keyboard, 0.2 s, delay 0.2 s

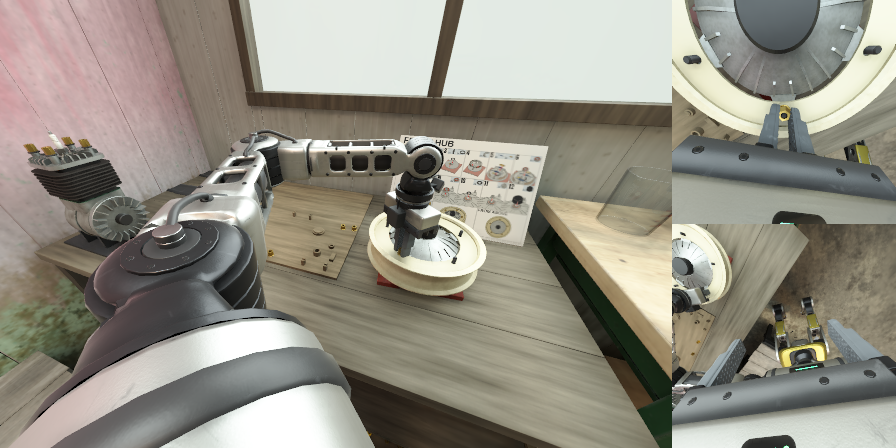R 246 -38 85, 0 100 0, 51 0 -86, 110. L 150 335 389, 1 100 0, 43 0 -90, 13. Base. Head 60 35. Camera 450, 0 57 82, 100 0 0

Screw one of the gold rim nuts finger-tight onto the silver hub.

L> e22 x13
